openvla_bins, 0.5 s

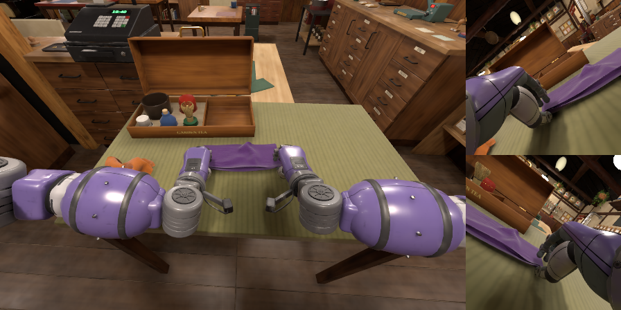R 138 28 535, -1 18 98, -1 -98 18, 17, tips 15 32 124, 24 64 125, 6 64 125, -10 40 66. L -79 31 532, -1 17 98, 2 98 -17, 18, tips 15 -31 124, 24 -64 126, 6 -64 125, -10 -40 66. Base. Head 3 48. Camera 438, 0 -67 -74

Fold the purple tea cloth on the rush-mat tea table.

147 123 121 128 127 127 51 128 127 128 128 127 128 128 128 128 128 128 128 108 124 121 128 128 128 51 128 129 129 128 128 128 128 128 128 128 128 128 128 128 128 128 128
